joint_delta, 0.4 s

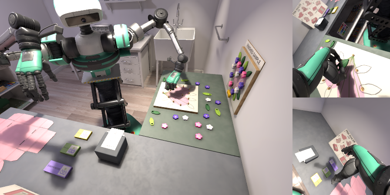R joints 109 40 -72 107 -106 98 -117, 487 -97 390, 0 0 -100, 100 0 0, 96, tips 15 -12 123, 21 106 124, 4 106 125, -13 107 122, -28 104 102. L joints 56 122 -88 113 139 -49 -97, 220 483 69, -4 8 -100, -52 85 9, 12, tips 17 -28 107, 18 -64 108, 6 -45 62, -10 -42 56, -22 -42 51. Torso joints 282. Base. Camera 961 198 667, -75 10 -65, 19 98 -7

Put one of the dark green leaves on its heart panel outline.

R500499500499499500500500 L524531430491490431336488t501495498i501507498m500500500r500500500l500500500 B500500500
